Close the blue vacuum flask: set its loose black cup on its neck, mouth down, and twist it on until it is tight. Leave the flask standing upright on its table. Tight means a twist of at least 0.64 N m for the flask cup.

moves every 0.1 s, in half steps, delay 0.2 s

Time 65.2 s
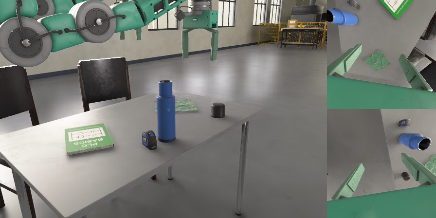C518 R534527468500600500427500569104e459496420 L467514551500600500427500569104e388480507

hold
B500500498
B500500491
B501501482
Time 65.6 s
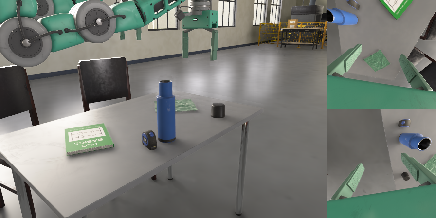C518 R534527468500600500428500569104e459496420 L467514551500600500428500569104e388480507

B502501473
B502501465
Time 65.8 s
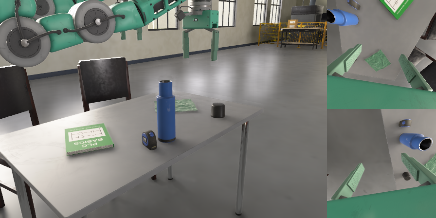C518 R534527466500600500429500570104e459496420 L469514549500600500429500570104e389480507

B502501458
B503502451
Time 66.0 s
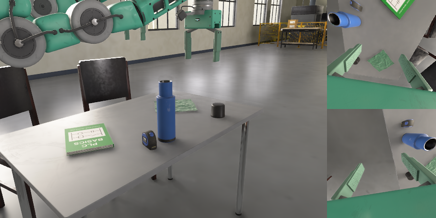C518 R536527459500600500432500573104e458496417 L474514546500600500432500573104e392480507

B504502444
B504502437
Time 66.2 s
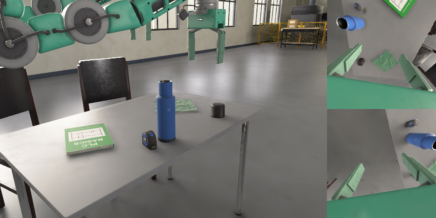C518 R537527449500600500437500578104e457496413 L481514540500600500437500578104e396480507

B504502432
B504502427
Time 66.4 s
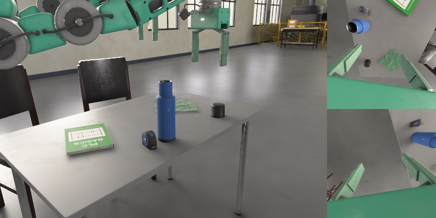C518 R537527437500600500444500583104e454496408 L490514532500600500444500583104e402480506

B504502424
B504503421
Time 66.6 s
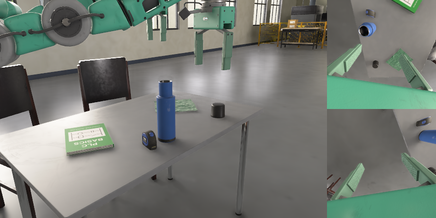C518 R536526421500600500454500589104e451496401 L500514520500600500454500589104e409480505

B504503420
B505503420
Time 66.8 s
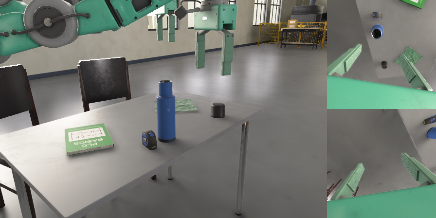C518 R533526403500600500465500594104e446496395 L509514507500600500465500594104e417480502

B505502419
B505502420
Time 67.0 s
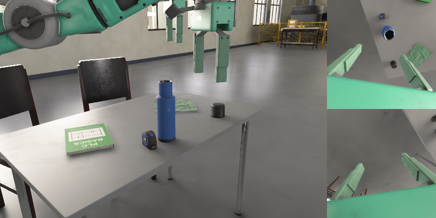C518 R528527386500600500477500597104e440496388 L516514492500600500476500597104e425480499

B504502422
B504503426
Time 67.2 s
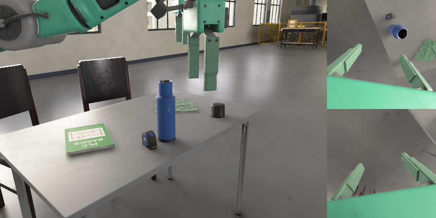C518 R521526370500600500489500599104e434496383 L522514476500600500489500599104e432480494

B504503430
B504502434
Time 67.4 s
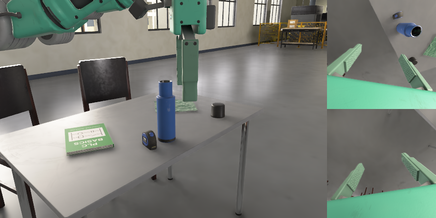C518 R511526355500600500501500600104e427496378 L526514460500600500501500600104e439480489

B504502439
B503502446
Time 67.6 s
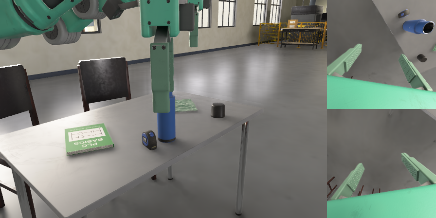C518 R502527343500600500511500599104e420496375 L527514446500600500511500599104e444480484

B503501453
B502501461
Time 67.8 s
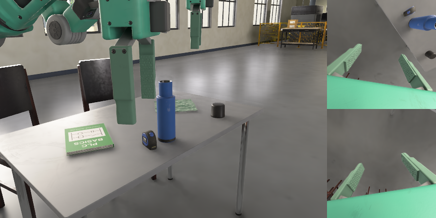C518 R493526333500600500520500598104e414496372 L528514434500600500520500598104e448480479

B502501468
B501501477
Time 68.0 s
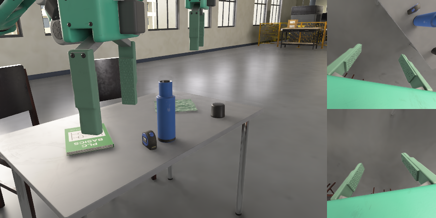C518 R486527327500600500527500596104e409496371 L527514425500600500527500596104e451480474

B501500486
hold
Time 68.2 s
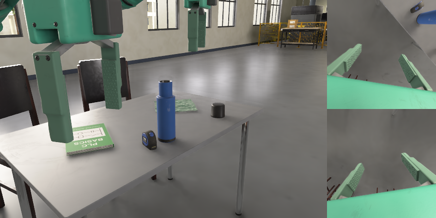C518 R481526323500600500531500595104e406496370 L526514419500600500531500595104e453480471

hold
hold
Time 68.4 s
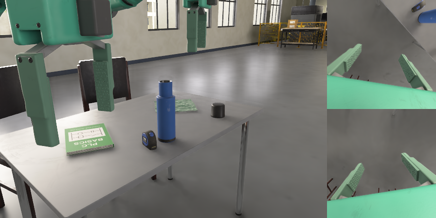C518 R479527321500600500533500594104e404496370 L526514416500600500533500595104e454480470

hold
hold
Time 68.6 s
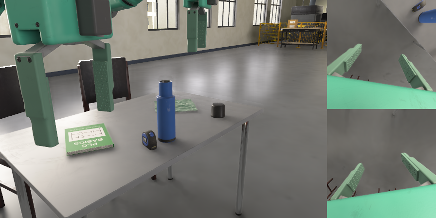C518 R479526321500600500533500595104e404496369 L526514416500600500533500595104e454480470

R503508505495494503500 L508506509502504499500
R506518510490486506500e502502506 L519514519503508498500e507518503
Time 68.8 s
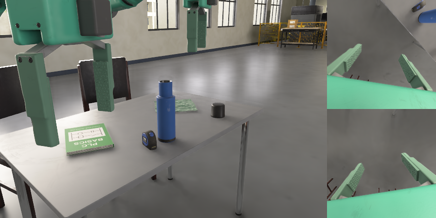C518 R479527321500600500533500595104e404496369 L526514416500600500533500595104e454480470

R512530519483478511500 L529522531504512495500
R517536523476470515500 L536526539506516494500
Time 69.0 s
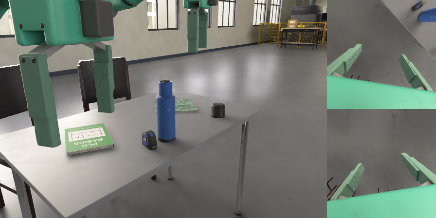C518 R479527322499600498530502595104e404496370 L527515417500600501534499594104e454480470

R523540528471462518500 L544532550507522493500
R529542534465456520500 L552540559508526495500
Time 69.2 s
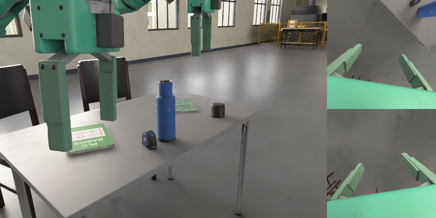C518 R481531324495599491521510597104e405497372 L530517421502600502539497592104e455483470

R535540540462450519500 L558546569510530494500
R540536544461446517500 L560546576512532492500
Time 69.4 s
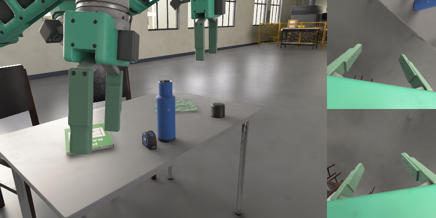C518 R483535327490597479506522597104e406499375 L535520426505600505546494588104e456485472

R543528546461446517500 L559550578512532492500e507522526
R547524551460446516500e497514525 L558550579512532492500e506522527
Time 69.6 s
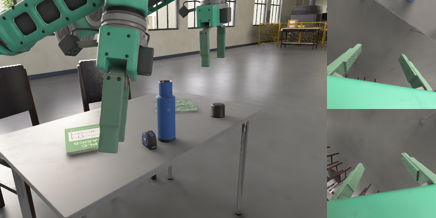C518 R487539331489593464486534593104e406502379 L541525434508599508555489583104e457487474

R549516559461446513500e493504523 L555550583512532492500e504524528
R552514567463444512500 L553548583513534491500e503524527
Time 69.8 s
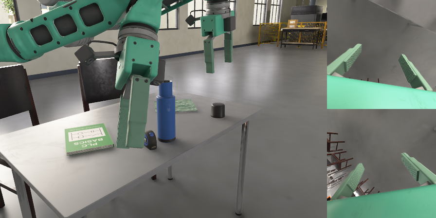C518 R491542336492586449466545582104e405505384 L547530442511599511564485575104e458489476

R554512574461442510500 L551550584515534493500
R555510583461442510500 L549548585516534495500
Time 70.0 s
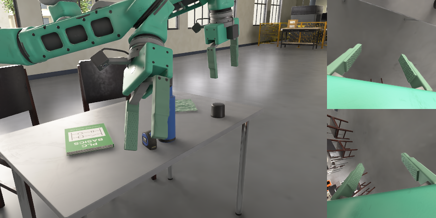C518 R497543342499578437449554567104e404505388 L553535450515598513572480566104e459491479

R556502592462442508500 L547548589516534495500
R554504600464442506500 L544550591516534495500
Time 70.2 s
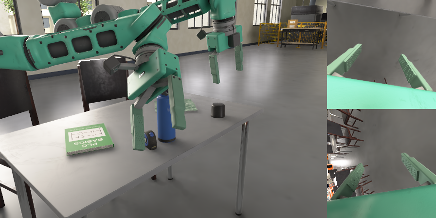C518 R502545350510569428435559547104e402508391 L558541459519597517579475556104e459494482

R549506611464442506500 L539550591516534495500
R546504620464442506500 L536548591517534496500
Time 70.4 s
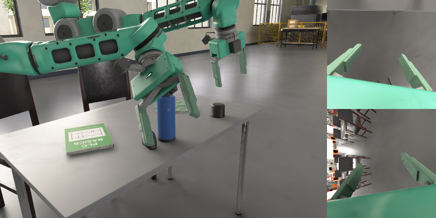C518 R508545360524559423426562525104e400510395 L563546468522596519585471544104e460496485

R539504625467442504500 L534548590517534496500e495518529
R532506629469444503500 L530548592517534496500
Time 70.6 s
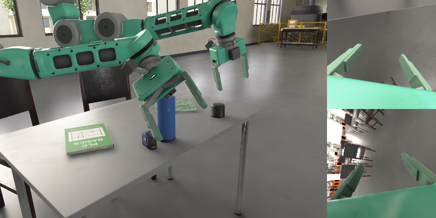C518 R513545372539550422421562500104e398513397 L567551478526594522589468531104e460499488

R521510634469446503500 L524550594519534497500
R514510633471446502500 L522550595521534499500
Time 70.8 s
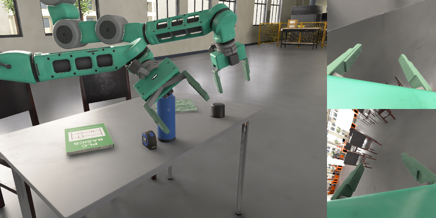C518 R517546385554541426423559477104e395515399 L571556487530592524592466518104e460501491

R507510633472448501500 L520548594521534499500
R499512636472450501500 L515548595521534499500
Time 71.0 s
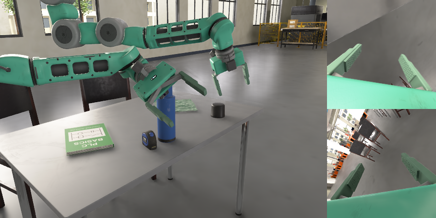C518 R519547399566534433428554456104e393516401 L573561497533590527593465504104e459504494

R489516635474450500500e472532501 L509548596522534498500e489516516
R481518633474450500500e479524497 L507546597522534498500e481520529
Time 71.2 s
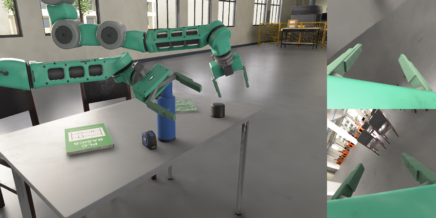C518 R520548413578528444438549438104e390518401 L575566507537588529593465490104e458506497

R472520631476452499500 L502548596525534498500e478526528
R467518630476454499500 L497546596526532500500
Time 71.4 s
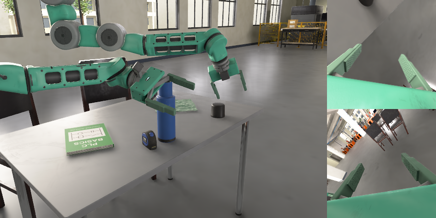C518 R518549427587523456450542424104e387521402 L576571517541586531591466475104e457508500

R458526628477454501500 L493546597526534500500
R452526625478454500500 L487544596526534500500
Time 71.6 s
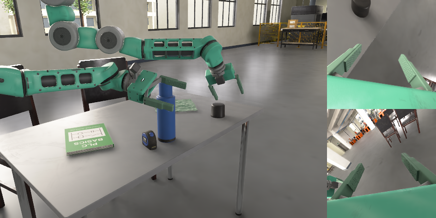C518 R515551441593520469464535413104e384522402 L576576527545583533587468462104e454511503

R442528622477454498500 L482544594529532501500
R435530617477454498500 L478544592532532501500
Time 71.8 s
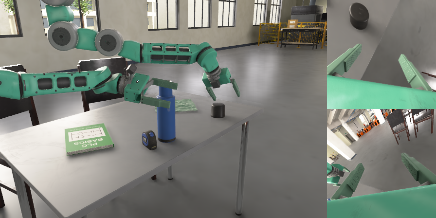C518 R511554454597518483479527406104e382523402 L576581537549580535581473449104e452513506

R431532611480456498500 L475540587532530501500
R428532603480458498500 L471536578527526502500
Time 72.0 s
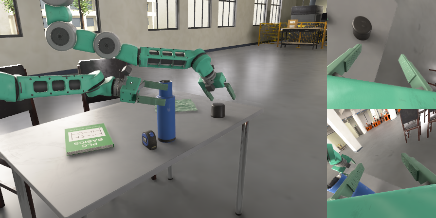C518 R504557467599516498495519402104e380524401 L574585547553576537575479437104e450516508

R431530589482462497500 L474528564524522501500
R439526572485468498500 L478522552522518500500
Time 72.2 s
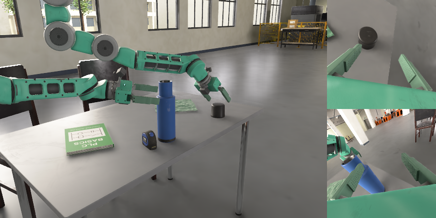C518 R497560479598516512510512401104e378525400 L571589556556573540568487427104e447518510

R452520554490476499500 L481516538517512501500
R464516540493482500500 L487510527512508500500
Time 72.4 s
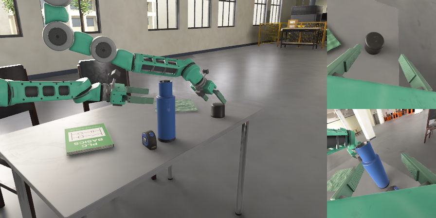C518 R490563487596516523523505403104e377526399 L568592562559570541562494422104e444520512

R481510522496490500500 L492506514
L497502507503502501500
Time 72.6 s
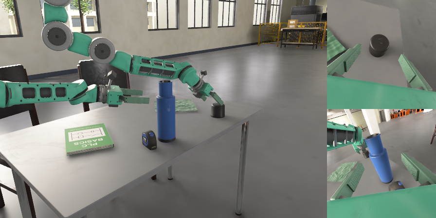C518 R485565493594517530530501405104e376526398 L566594565560568543559499419104e442521512

hold
hold
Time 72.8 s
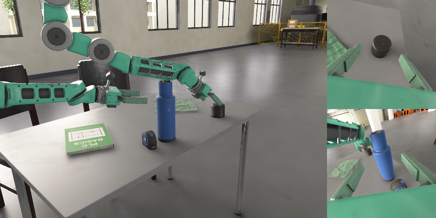C518 R483566495593518533533500406104e375526398 L566594567561567543558500418104e441522513

hold
R506506501 L504506502
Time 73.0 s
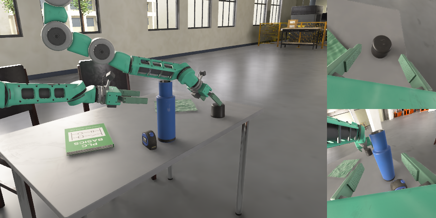C518 R483566495593518533533500406104e375526398 L566594567561567543557500418104e441522513

R514516503 L510512505
R527530509 L519522512
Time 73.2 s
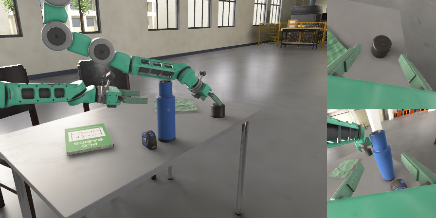C518 R483566495593518533533500406104e375526398 L566594567561567543557500418104e441522513

R537542514 L526528519
R550556518 L532538525
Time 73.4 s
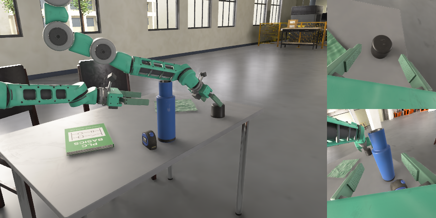C518 R485568495593518533533500406104e376527399 L567596568561567543557500418104e443522513

R558566520 L538540526
R564568523 L537538524
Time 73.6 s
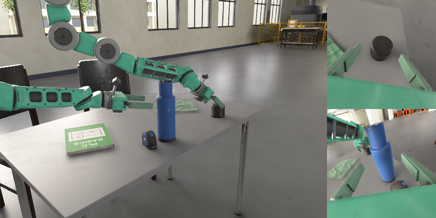C518 R489573497593518533533500406104e379528402 L570599570561567543557500418104e447522515

R567562524 L531532523500500500460
R562544522500498500500 L522526517500500500460
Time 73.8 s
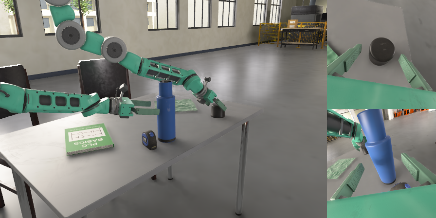C518 R496580499593518533533500406104e383530408 L574604572561567543557500418104e453521517

R555526519500498500460 L514520510500500500460
R543514515500500500460e545480540 L507510503
